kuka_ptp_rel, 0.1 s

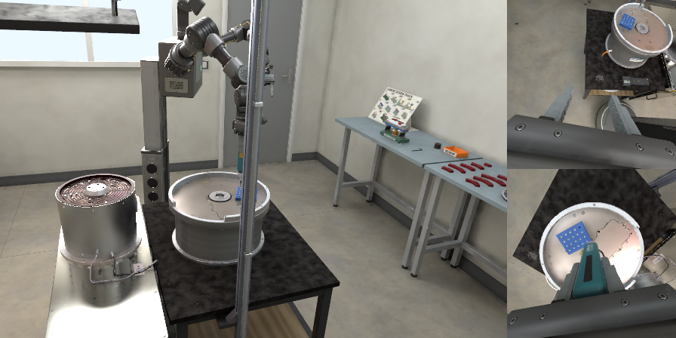R joints -35 128 -16 88 -32 32 131, 410 -671 1166, 1 0 -100, -29 -96 0, 34. L joints 115 30 -124 115 -22 8 -82, 512 51 1235, 11 -63 -77, -98 -18 0, 60. Torso joints 937. Base. Camera 431 -2162 1711, 2 92 -39, 100 1 6

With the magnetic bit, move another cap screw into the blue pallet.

R: PTP_REL {A1 5.17, A2 0.37, A3 -4.84, A4 3.24, A5 0.22, A6 -0.73, A7 -0.85}
R: GRIP(0.2)
L: PTP_REL {A1 -0.16, A2 0.04, A3 -0.07, A4 -0.19, A5 0.08, A6 0.09, A7 -0.20}
